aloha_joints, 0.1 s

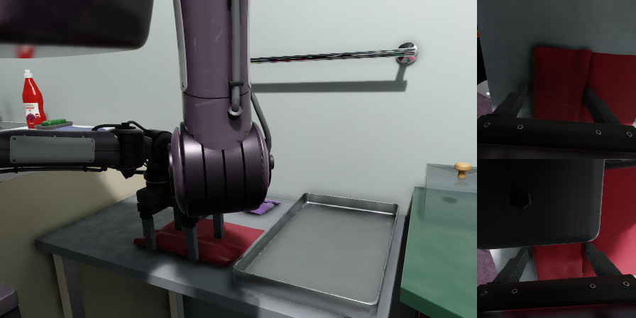R joints -2 1 -37 86 4 -84 -56, 368 -9 745, 1 0 -100, 100 -3 1, 89. L joints -9 3 -23 94 9 -84 -78, 371 102 744, 0 0 -100, 100 -4 0, 89. Torso joints 811. Base. Camera -218 -392 1104, 86 44 -25, 44 -90 -4
[-0.164, 0.051, -0.403, 1.633, 0.157, -1.459, -1.357, 0.81, -0.030, 0.019, -0.645, 1.505, 0.078, -1.463, -0.976, 0.81, 0.811, 0.000, 0.000, 0.000]

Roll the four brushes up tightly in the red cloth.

[-0.161, 0.047, -0.400, 1.611, 0.154, -1.440, -1.356, 0.81, -0.028, 0.016, -0.644, 1.484, 0.076, -1.443, -0.975, 0.81, 0.811, 0.000, 0.000, 0.000]
